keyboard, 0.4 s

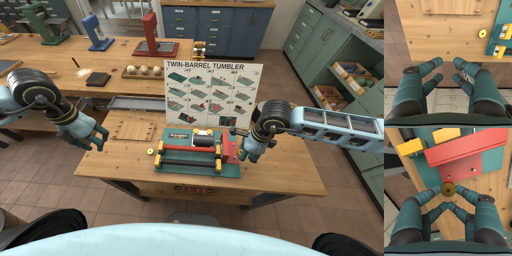R 205 487 229, -1 100 1, 34 -1 94, 21, tips 19 -18 131, 19 19 131, -19 5 130, -19 -6 130. L -318 405 229, 0 100 0, 100 0 -7, 18, tips 18 17 131, 19 -17 131, -19 -17 131, -19 18 131. Base. Camera 580, 0 81 58, 100 0 0

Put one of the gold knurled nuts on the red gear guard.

R> a2 f17 w3 x15 L> x1
